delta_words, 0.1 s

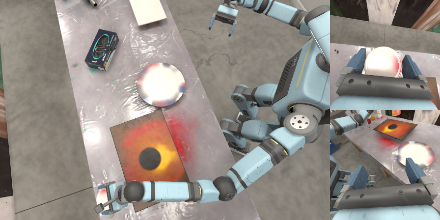R 278 800 683, -36 36 -86, -92 0 38, 94. L -248 876 -101, -77 60 -21, -27 0 96, 87. Camera 1122, 0 95 31, 100 0 0

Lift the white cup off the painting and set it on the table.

R right 0 L left 19 down 35 near 19 ccw 1 close 3
